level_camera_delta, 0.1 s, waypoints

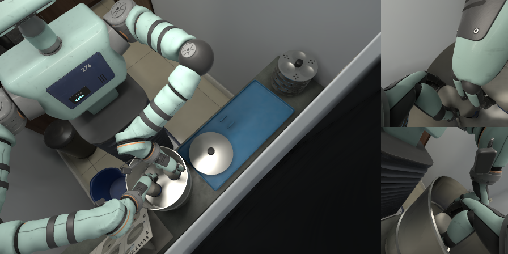R -196 729 71, 0 100 0, 46 0 89, 40, tips 13 10 104, 18 63 105, 3 63 105. L -120 729 129, 0 100 0, -94 0 35, 40, tips 13 -10 105, 18 -63 105, 3 -61 105. Base. Camera 989, -7 93 36, 100 7 0

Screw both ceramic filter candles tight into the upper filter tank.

R502500500499565501485t501522496i499486497m500492498 L500500500500565501486t501478496i500515496m500509498 B500500500
